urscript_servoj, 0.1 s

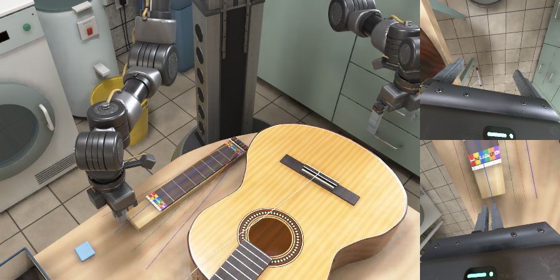R joints 20 12 39 78 -16 -102 48, 464 -545 810, 0 0 -100, 96 29 0, 8. L joints 17 -6 -9 92 -10 -110 19, 506 154 837, 0 0 -100, 0 100 0, 110. Torso joints 835. Base. Camera 1002 -568 1589, -62 28 -74, 41 91 -1
servoj([0.3508, 0.2175, 0.6818, 1.3660, -0.2751, -1.7796, 0.8405]) # right
rq_move(236) # right
servoj([0.3018, -0.1070, -0.1520, 1.5984, -0.1663, -1.9179, 0.3340]) # left
rq_move(0) # left
set_torso([0.835])
set_base([0.000, 0.000, 0.0000])

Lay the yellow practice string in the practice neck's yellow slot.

servoj([0.3083, 0.2025, 0.7217, 1.4069, -0.2669, -1.7770, 0.8330]) # right
rq_move(234) # right
set_base([0.000, 0.000, 0.0003])
